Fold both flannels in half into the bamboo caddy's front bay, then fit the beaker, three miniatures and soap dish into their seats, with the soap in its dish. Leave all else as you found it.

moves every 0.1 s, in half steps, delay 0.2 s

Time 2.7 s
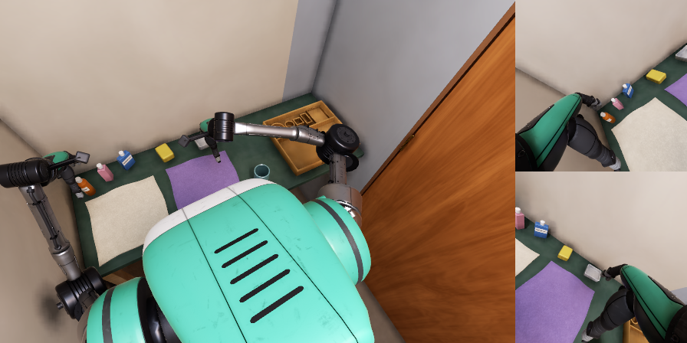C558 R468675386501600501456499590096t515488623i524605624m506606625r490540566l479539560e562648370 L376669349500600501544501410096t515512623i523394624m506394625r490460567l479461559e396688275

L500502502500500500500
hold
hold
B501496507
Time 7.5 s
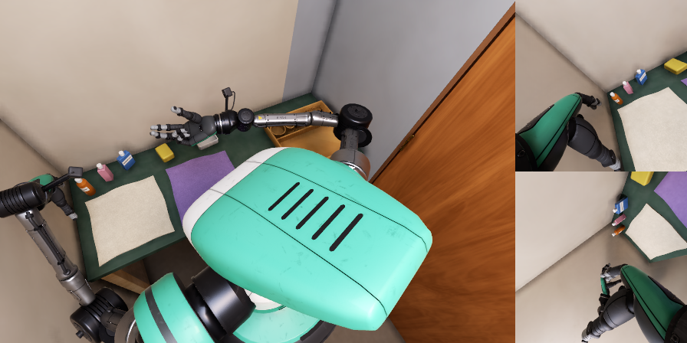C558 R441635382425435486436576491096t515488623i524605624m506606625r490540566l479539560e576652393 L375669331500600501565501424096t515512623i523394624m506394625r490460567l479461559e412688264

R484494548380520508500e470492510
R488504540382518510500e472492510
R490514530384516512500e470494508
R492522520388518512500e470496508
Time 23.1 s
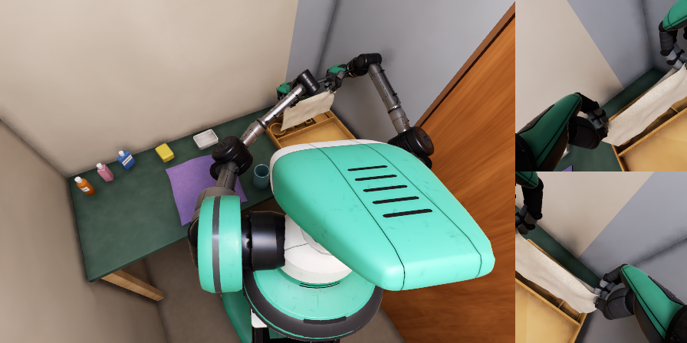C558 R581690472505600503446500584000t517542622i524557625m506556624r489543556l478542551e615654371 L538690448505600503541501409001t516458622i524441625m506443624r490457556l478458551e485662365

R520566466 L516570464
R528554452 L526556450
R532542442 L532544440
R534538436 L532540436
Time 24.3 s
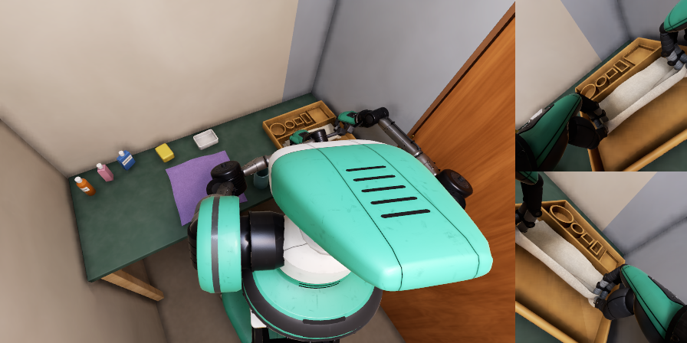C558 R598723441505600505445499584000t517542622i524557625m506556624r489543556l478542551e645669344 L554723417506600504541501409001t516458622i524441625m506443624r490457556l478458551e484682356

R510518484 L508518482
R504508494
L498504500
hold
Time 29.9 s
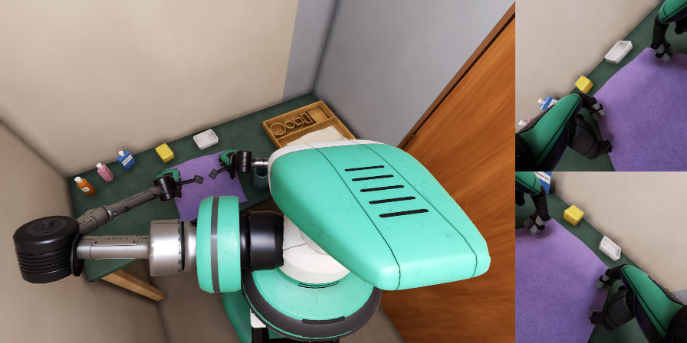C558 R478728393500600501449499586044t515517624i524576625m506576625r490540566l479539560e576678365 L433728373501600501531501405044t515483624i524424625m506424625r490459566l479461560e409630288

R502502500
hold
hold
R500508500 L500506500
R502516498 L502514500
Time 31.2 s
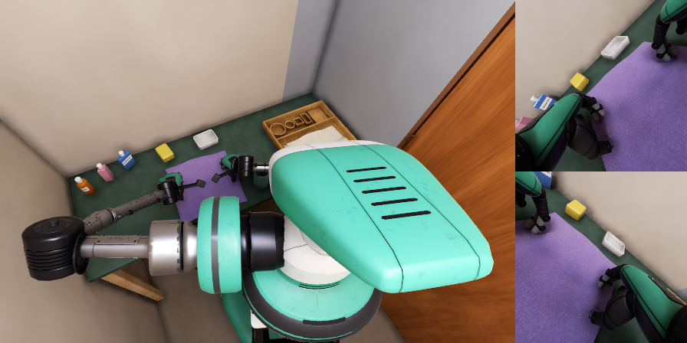C558 R479732392498600500449499586042t515518624i524574626m506576626r490540566l479539560e578680363 L433732373500600502531501405043t515483624i524425625m506425625r490459566l479461560e408634290

Rt502519496i499493498m499491497l501500497 Lt502481496i499507498m500507497r500500497l501500497
R500508502r500500497 L500508500t502481496m500508498
Rr500500497l501501497 Lr500500497l501499497
Rt501508498i499495499m500495499 Lt501492499i500507499m500504500r500500497
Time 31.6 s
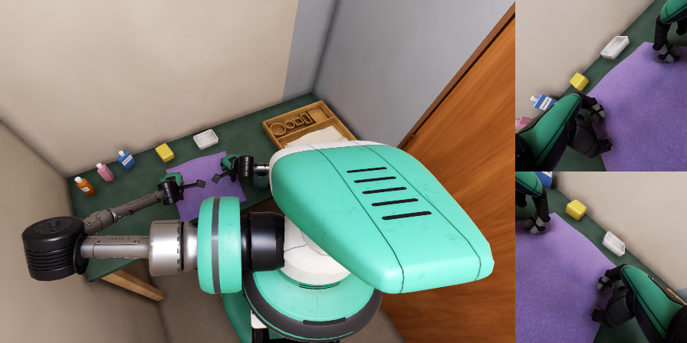C558 R479733392498600500449499586023t515530623i523568625m506568624r490540563l479539557e578680363 L433732373500600501530501405028t515473623i523429625m506431623r490459564l479461558e408634290

Ri499495500r500500497l500500498 L500506498l500500498
Rt500504499m500496499r500501497l500500498 Lt500497500i500506500m500503500r500500497l500500498
Ri500494499m500496499l500500498 Lt500496499i499507499m500504499l500500498
Rt500504500m500496500r500501497l500501498 Lt500496499i499507499m499504500r500499497l500499498
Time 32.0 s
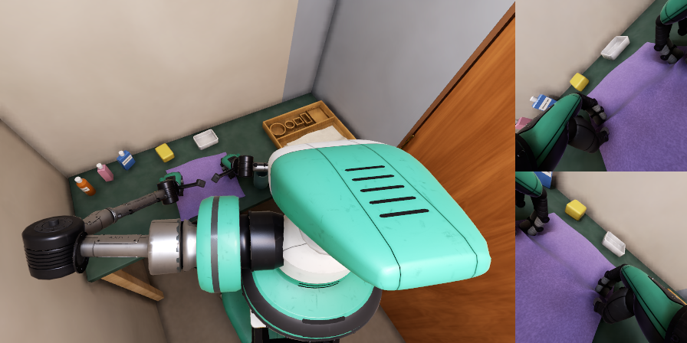C558 R479733393498600500449499586009t517540621i523564625m506563623r490540560l479539555e578680363 L433732374500600502531502405013t516462621i524433624m506436623r490460561l479460555e408634290

Ri500493498l500501498 Lt500496499i499508499m500504500l500499498
Rm500497500r500501498 Lr500499498l500499498
Rt500504499i499493499m500496500l500501499 Lt500497499i499508498m500503499
Rm500495499r500501499l500501499 Lt500497499i499508498m500503499r499499499l500499499
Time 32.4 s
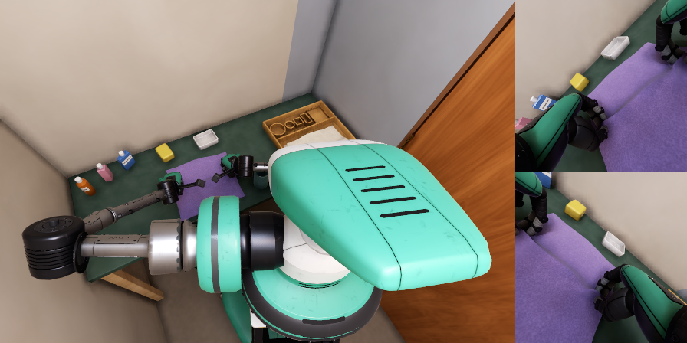C558 R479733393498600500449499586004t517542621i524562624m506561623r490541557l478540552e578680363 L433732374500600502531502405006t516459621i523435625m506440623r490459558l479459552e408634290

Rt500505499i499493499r500501499 Li499508498
Rt500506498m500495498r500502499 Lt500497500r499499499
Ri499493498m500495498 Lm500503500r500499499
R502500496t500507498m500494499 L500500494t500496499i499507498
R502484496i499493498 L500484496t500495499i499508498m499504499
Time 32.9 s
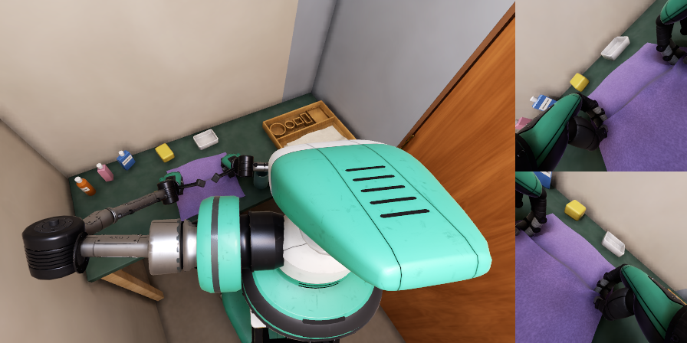C558 R479733393498600500449499586003t517542622i524561625m506560624r490543556l478542551e578680363 L433732374500600502531502405003t516457621i523438625m506442623r490458556l478458551e408634290

R504456500i499493498m499494498 L502456498498500500500
R506420504t500508497i499493498m499494497 L504420504
R512396510t500509497i499493498m499494497e510456526 L512396510t500494498i500506499m500504499
R524386518e518448528 L524386518
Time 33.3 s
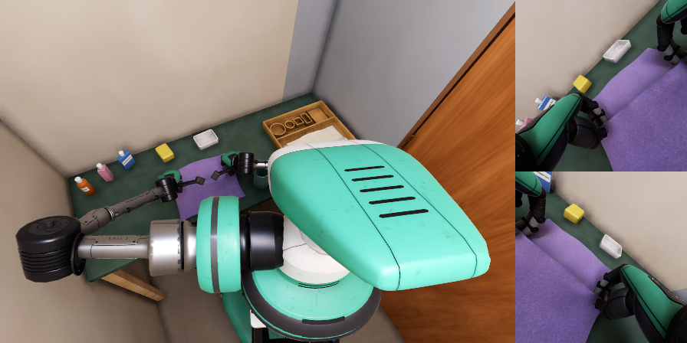C558 R479723393498600500449499586002t516541622i524559625m506559625r490543556l478542551e579678365 L434723374500600501531501405001t516458622i523440625m506442624r490457556l478458551e409627287

R540390528e530452526 L540390528i499507498m500505498
R556400540m500493498e542456524 L556400542t500492497i499507498m500505498
R570418552i499493498 L570420552
R580436562500498498500 L582438558500500498500
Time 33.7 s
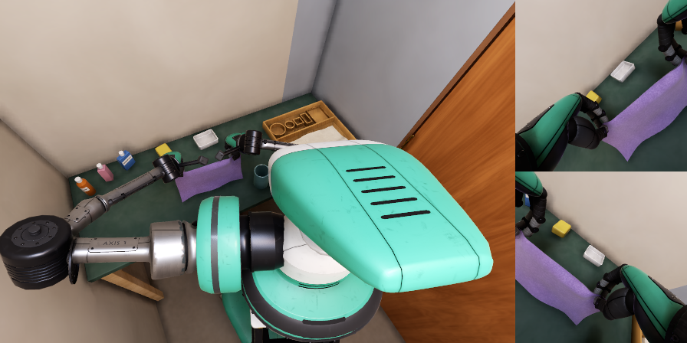C558 R487700398498600500449499586002t516541623i524558625m506558625r490543556l478542551e585668371 L441700379500600501531501405001t516458622i523441625m506443624r490457556l478458551e411622285

R584456568500498496500t501510496m500493497 L586456562500498496500m500505498
R588472570t501511496i498493498 L588474564500498496500i499507498e510662620
R590484570 L592486566e538644634
R596490572500498498500 L600490570e562614640
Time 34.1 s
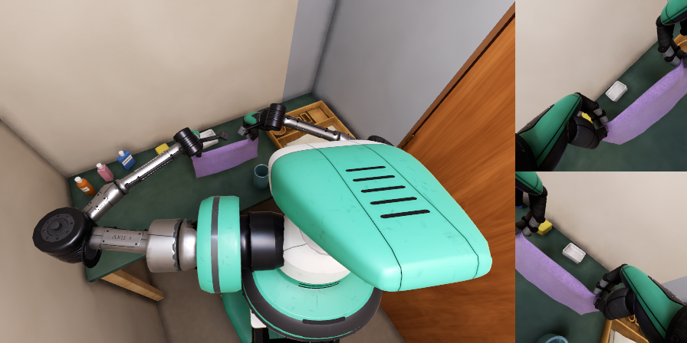C558 R504689412500600501449499586001t516541623i524557625m506557625r490543556l478542551e598664372 L459689392503600501531500405001t516458622i524442625m506444624r490457556l478458551e408650303

R600492574500498496500 L604494572500498500500t500491497e576582634
R602494574 L604496572502498498500
R602496574 L602496570i498507497
R600496574502500498500 L602496570502500498500m500506498
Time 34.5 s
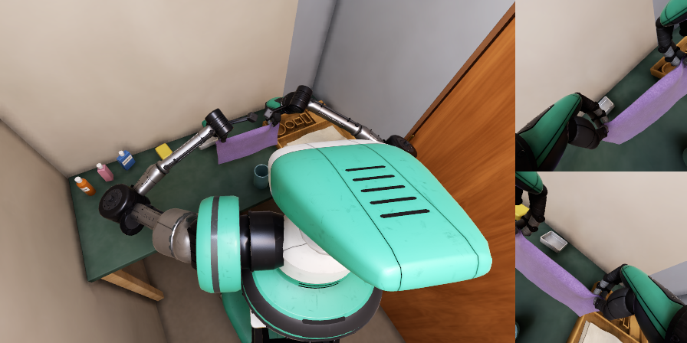C558 R525687428502600501448500585001t516541623i523557625m506557625r490543556l478542551e611661371 L480687407503600501532499405000t516458622i524442625m506444624r490457556l478458551e423668331

R600494574 L602496572
R600494574500498498500 L602496572502498498500
R602494574500498498500e524478496 L602496572
R602494574e518476498 L600496572
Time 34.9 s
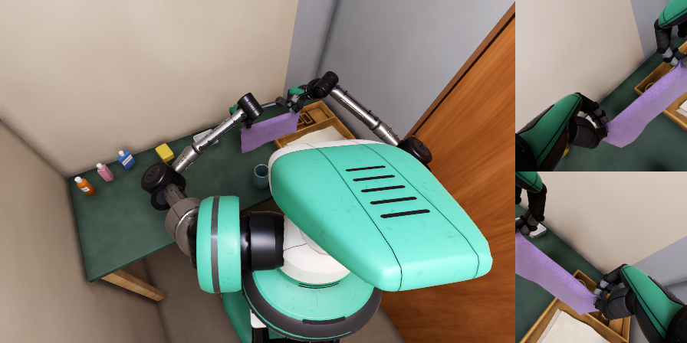C558 R546685444503600501447501585001t516541623i523557625m506557625r490543556l478542551e619659368 L501685422505600500532499405000t516458622i523442625m507444625r490457556l478458551e443671351

R600494574502500498500 L600496572502500496500
R598494574 L600494572e600462544
R596498570502498498500 L596498570504498496500
R588508564 L586510566
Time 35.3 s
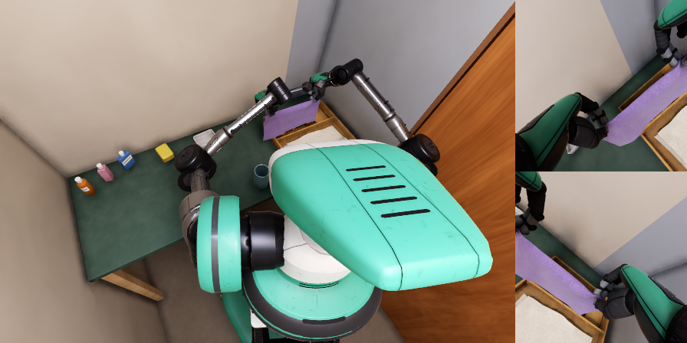C558 R567684460504600501447501585001t516541623i523557625m506557625r490543556l478542551e620655369 L523684437506600500533498405000t516458622i523442625m507444625r490457556l478458551e465665363

R572524552502500496500 L570526552
R542534530 L542534532
R516534512 L514536514
R502522502 L498526504
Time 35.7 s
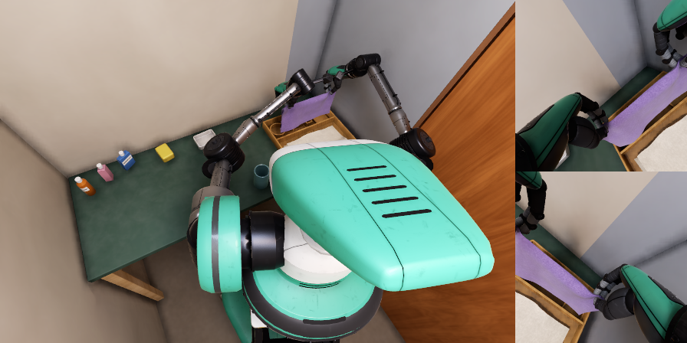C558 R581687471505600502446501584001t516541623i523557625m506557625r490543556l478542551e615653371 L538687448506600501533499406000t516458622i523442625m507444625r490457556l478458551e483660366

R500508500
hold
hold
hold
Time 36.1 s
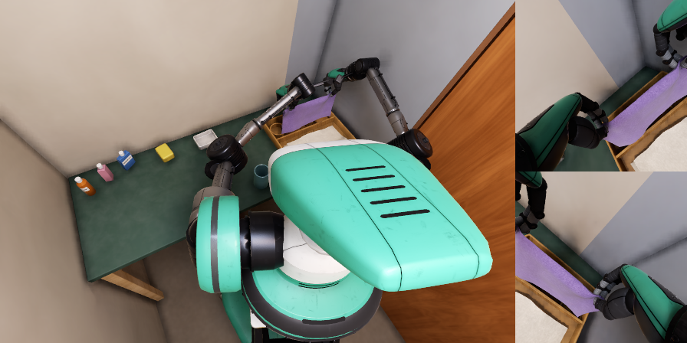C558 R582690472506600503446501584001t516541623i523557625m506557625r490543556l478542551e615654371 L538690449507600502533499406000t516458622i523442625m507444625r490457556l478458551e483661366

hold
hold
hold
hold
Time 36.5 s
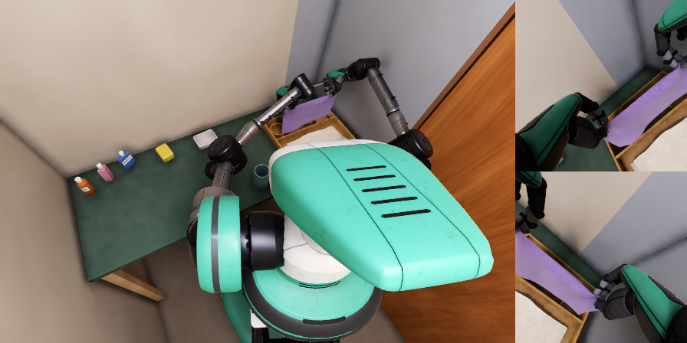C558 R582690472506600503446501584001t516541623i523557625m506557625r490543556l478542551e615654371 L538690449507600502534499406000t516458622i523442625m507444625r490457556l478458551e482661366

L500502500
hold
hold
hold
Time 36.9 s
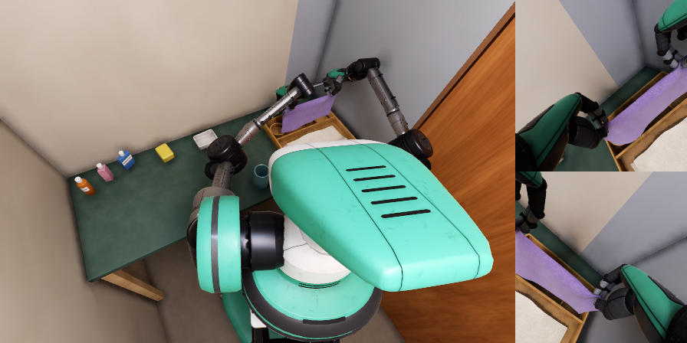C558 R582690472506600503446501584001t516541623i523557625m506557625r490543556l478542551e615654371 L538690449507600502534499406000t516458622i523442625m507444625r490457556l478458551e483661366

hold
hold
hold
hold
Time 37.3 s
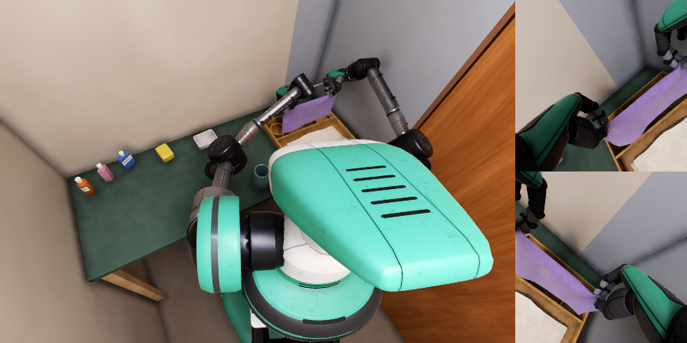C558 R582690472506600503446501584001t516541623i523557625m506557625r490543556l478542551e615654371 L538690449507600502534499406000t516458622i523442625m507444625r490457556l478458551e483661366

R500504498 L500504498
R500516496 L500516496
R502534494502500502500 L502532492
R504552490 L506552484
R510564482504500502500 L512562476502500500500
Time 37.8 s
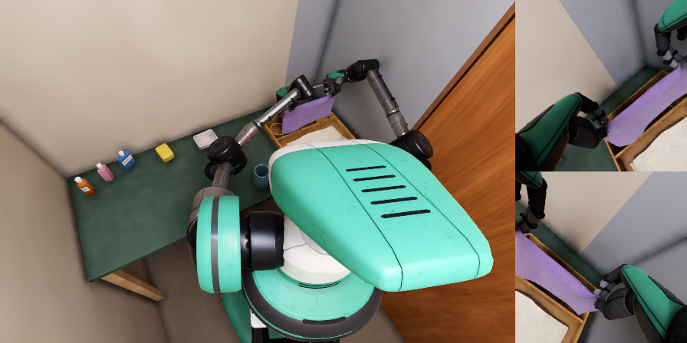C558 R582693471506600503446500584001t516541623i523557625m506557625r490543556l478542551e616656370 L538693448507600502534499406000t516458622i523442625m507444625r490457556l478458551e482663365

R518560466 L518558464
R526548452 L524548450e490528490
R530538444 L528540442e492524490
R532536440e564512454 L530536438e498524490
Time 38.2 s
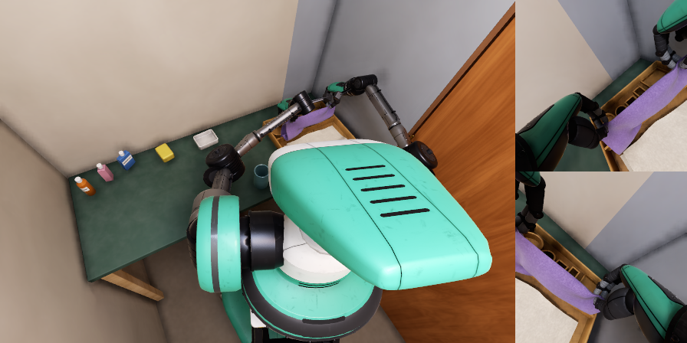C558 R585705465505600505446498584001t516541623i523557625m506557625r490543556l478542551e625663364 L542704441507600503534500406000t516458622i523442625m507444625r490457556l478458551e480670362

R532536442 L530536440
R530540442 L528540442
R530542444 L528542444i499508498
R530544444 L528544446
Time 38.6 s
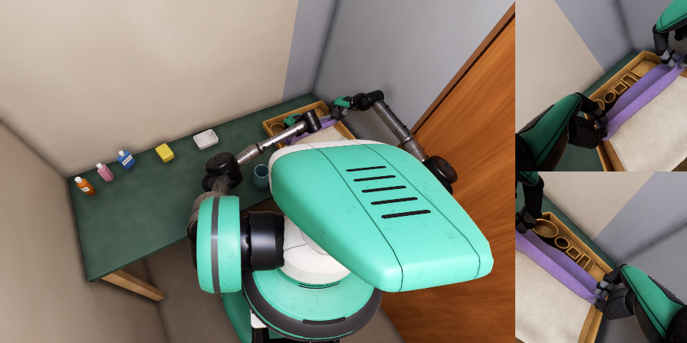C558 R592712452505600505446498584001t516541623i523557625m506557625r490543556l478542551e638666354 L548712429507600503534500406000t516458622i523442625m507444625r490457556l478458551e480677359

R530544446 L530544446
R528542448 L528542446t500490496
R524534456 L522534456m499506497
R518526468 L516526468
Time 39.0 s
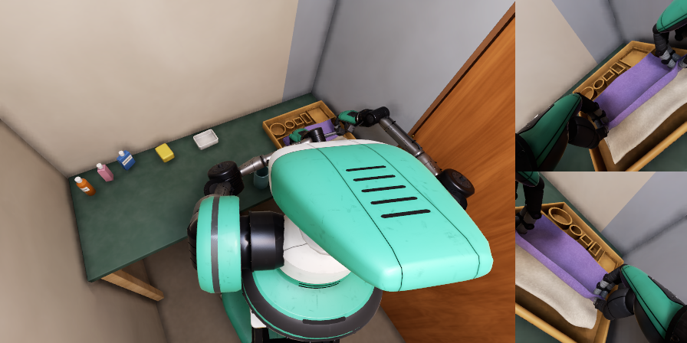C558 R598721441505600505446498584001t516541623i523557625m506557625r490543556l478542551e646668344 L554721418507600503534500406000t516459622i524442626m507444625r490457556l478458551e482683355

R508514484 L508516484
L502506494
R500502500
hold
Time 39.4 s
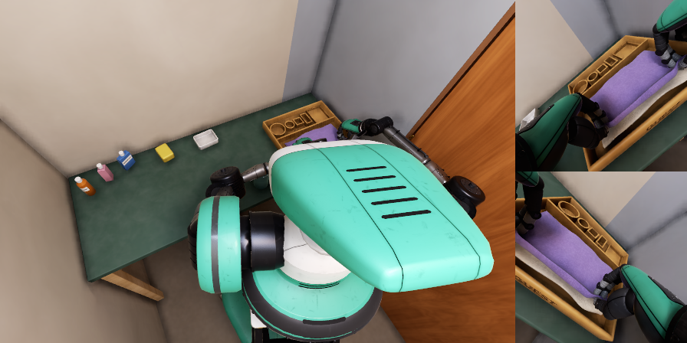C558 R600724437504600505446498584001t516541623i523557625m506557625r490543556l478542551e649667340 L556724413507600503534500406000t516459622i524442626m506444625r490457556l478458551e483685354

hold
Rt500506498i499497499m500497498r499499502l500499501 Lt500496498i499504498m500501498r500501502l500501501
R500500500t499494501i500505500m500505500r500497506l501498506 L498500500t499507501i500496499m500494500r500502506l501501503
R500498500t499487501i500510500m500510500r500498507l501498505 L498498500t499514502i500491500m500489501l501502507
R500496500t499485501i501510500m500510500r500499505 L500498500t499515502i500491500m500489501l500502504
R500494500l500500502 L502494500m500493501r500500502l500501502e500490508
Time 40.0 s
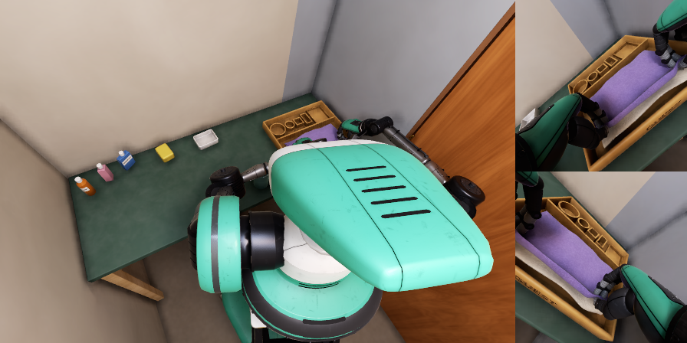C558 R600724437504600504446499584006t516538623i523559625m507560625r490541559l478540554e649667340 L556724413507600503534500406006t516461623i523440625m506441624r490459560l478459553e483685354

R500490500t500496500i500502500m500502500r500500502 L500490500t500504500m500498500r500500502l500500502
R500482500r500500502l500500502 L500480500r500500502
R498476500r500500502 L500476500r500500502
R500482500r500500502l500500502 L500482500r500500502l500500501
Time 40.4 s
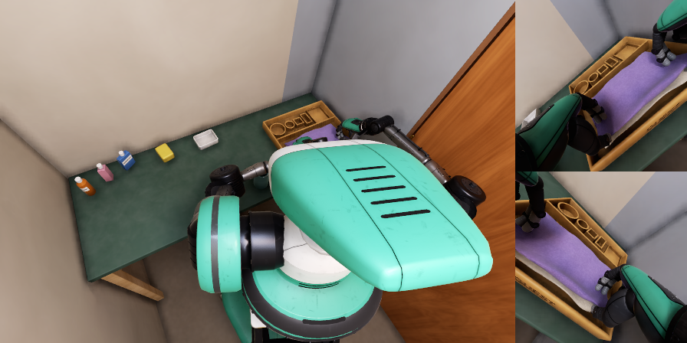C558 R600722437504600504446499584027t515526624i524568625m507568625r490541563l478539557e649666340 L556722413507600503534500406027t515474624i524432625m506432625r490459563l478460557e482683355

R500494500 Lr500500502
Rr500499501l501500501
Ll501500501
hold
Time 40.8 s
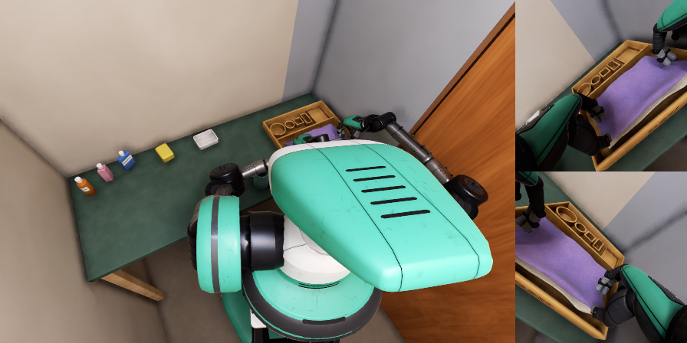C558 R600719437504600505446499584026t515526624i523568625m507568625r490540566l479539559e649666340 L556719413507600503534500406027t515474624i524432625m506433625r490459566l478460559e482682356

B501501506
L500502498 B502502517
R498502500 B504503530
B506505542
B507506552
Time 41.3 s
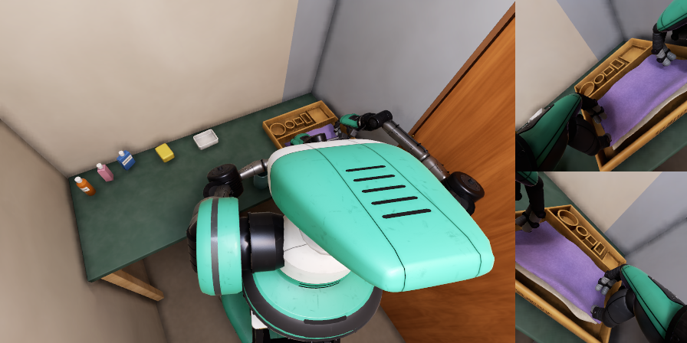C558 R593719440504600505442498582026t515526624i523568625m507568625r490540566l479539559e646666346 L550718415507600503538500408027t515474624i524432625m506433625r490459566l479460560e479682354

B508507561
B509508569
B509509575
B509510579
